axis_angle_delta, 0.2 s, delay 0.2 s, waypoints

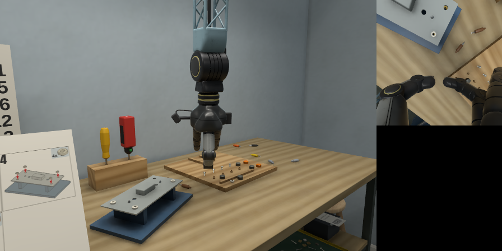R 582 -172 106, 4 -5 -100, 41 -91 6, 16, tips 0 -21 158, 30 123 159, 0 18 160, -30 125 157. Camera 296 537 349, 43 -89 -17, -90 -43 -2

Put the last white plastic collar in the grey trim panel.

position: -2.1 -5.7 -0.2; rotation: -0.10 0.01 -0.99 17.1; gripper: 1.6; thumb: 0.0 0.0 0.0; index: 0.0 0.3 -0.3; middle: 0.0 0.0 0.0; ring: 0.0 0.0 0.1
